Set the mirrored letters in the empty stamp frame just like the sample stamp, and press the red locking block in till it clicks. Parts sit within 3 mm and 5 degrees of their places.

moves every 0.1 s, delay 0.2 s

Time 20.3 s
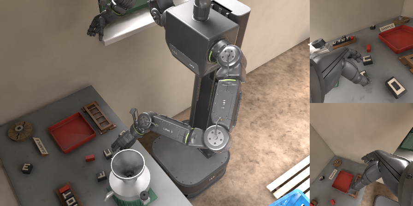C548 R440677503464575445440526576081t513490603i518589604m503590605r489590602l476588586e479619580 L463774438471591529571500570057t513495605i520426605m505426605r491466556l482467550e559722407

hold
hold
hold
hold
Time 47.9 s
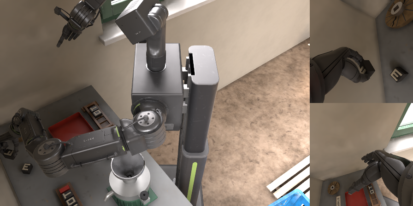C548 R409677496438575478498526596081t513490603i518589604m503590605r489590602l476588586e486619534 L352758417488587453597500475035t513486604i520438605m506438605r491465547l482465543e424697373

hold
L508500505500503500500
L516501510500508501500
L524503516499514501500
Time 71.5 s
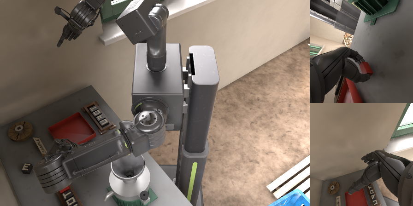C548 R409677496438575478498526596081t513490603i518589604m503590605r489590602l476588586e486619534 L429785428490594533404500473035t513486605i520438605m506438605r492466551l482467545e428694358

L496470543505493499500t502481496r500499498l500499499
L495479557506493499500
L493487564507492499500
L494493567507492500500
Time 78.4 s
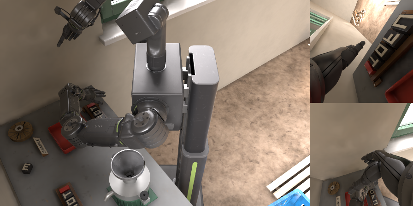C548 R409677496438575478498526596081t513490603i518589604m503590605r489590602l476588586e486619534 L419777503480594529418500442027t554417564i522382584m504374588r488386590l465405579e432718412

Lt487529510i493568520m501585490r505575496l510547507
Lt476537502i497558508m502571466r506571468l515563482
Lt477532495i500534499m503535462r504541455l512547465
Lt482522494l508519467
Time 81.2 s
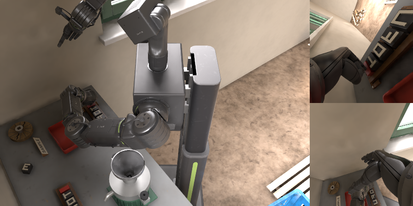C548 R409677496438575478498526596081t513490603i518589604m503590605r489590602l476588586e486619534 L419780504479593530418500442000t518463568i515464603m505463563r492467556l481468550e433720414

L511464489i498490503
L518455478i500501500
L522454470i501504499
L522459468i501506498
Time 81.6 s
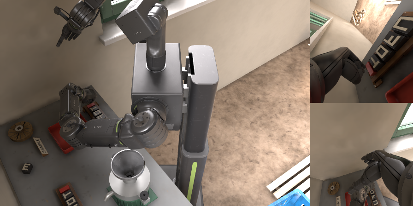C548 R408677496438575478498527596081t513490603i518589604m503590605r489590602l476588586e486619534 L420775503479593529418500442000t518463568i514455606m505463563r492467556l481468550e430717409

L519467472
L514476480
L510484487
L506491492
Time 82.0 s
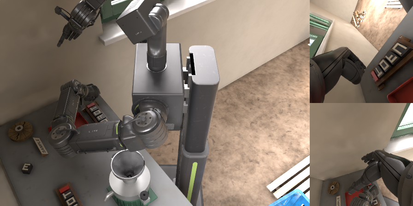C548 R409677496438575478498526596081t513490603i518589604m503590605r489590602l476588586e486619534 L427761493479593530419500442000t518463568i514460604m505463563r492467556l481468550e425709396

hold
hold
hold
hold
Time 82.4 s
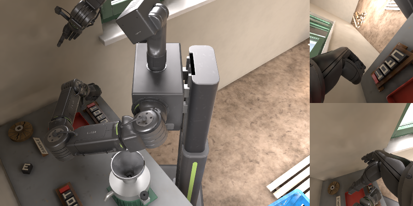C548 R409677496438575478498527596081t513490603i518589604m503590605r489590602l476588586e486619534 L429757490479593530418500442000t518463568i514459604m505463563r492467556l481468550e424707392

hold
Li500502500
Lt500499506i500495502m500500503
Lt498507524i499478504m499498517r500501511l501501505
Lt496527535i501463502m498481535r499494531l500499523
Lt496543529i503463499m498454538r497463545l497479539
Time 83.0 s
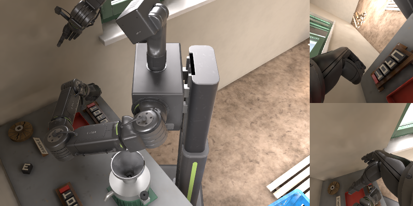C548 R409677496438575478498526596081t513490603i518589604m503590605r489590602l476588586e486619534 L429757490479593529418500442000t518463569i514459605m505463563r492467556l481468550e424707392

Lt497539514i504470496m499455525r497448536l493452533
Lt499526501m500465508r499455516l495450515
Lm500483500r500473500l497464497
Lt500505499r501488498l501486495
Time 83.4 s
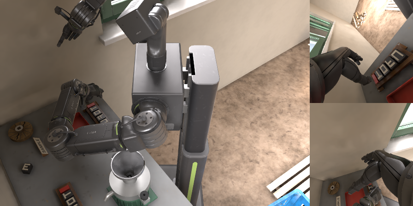C548 R409677496438575478498526596081t513490603i518589604m503590605r489590602l476588586e486619534 L429757490479593529418500442063t513500605i516421607m503427605r489438602l478450589e424707392

Ll501494497
Ll501498499
hold
Ll500499500
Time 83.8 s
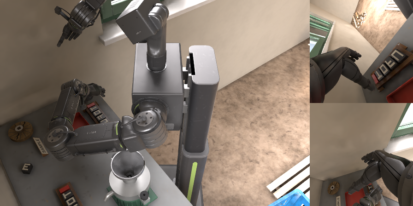C548 R409677496438575478498526596081t513490603i518589604m503590605r489590602l476588586e486619534 L429757490479593529418500442081t513511603i518411604m503410605r490410603l476413586e424707392

hold
Ll500499499
hold
hold
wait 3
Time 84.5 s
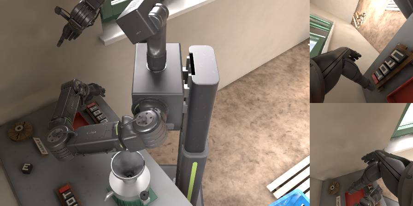C548 R409677496438575478498526596081t513490603i518589604m503590605r489590602l476588586e486619534 L429757490479593529418500442081t513511603i518411604m503410605r490410603l476413585e424707392

hold
hold
hold
hold
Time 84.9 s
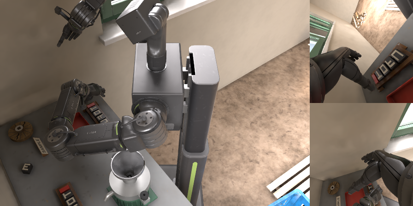C548 R409677496438575478498526596081t513490603i518589604m503590605r489590602l476588586e486619534 L429757490479593529418500442081t513511603i518411604m503410605r490410603l476412585e424707392

done
